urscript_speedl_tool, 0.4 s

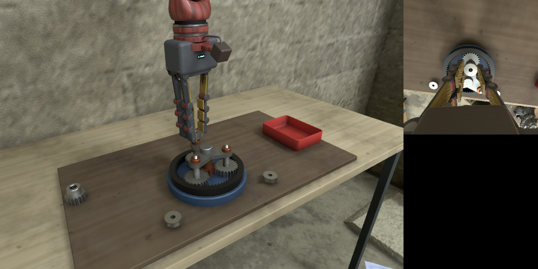R -22 243 501, -1 100 0, 74 0 67, 27. Base. Camera 367, -2 46 89, 100 3 0

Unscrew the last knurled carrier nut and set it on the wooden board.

speedl(in_tool([0.001, 0.001, -0.001, 0.00, 0.01, -2.07]), a=5)
rq_move(208)
set_base([0.000, 0.000, 0.000])
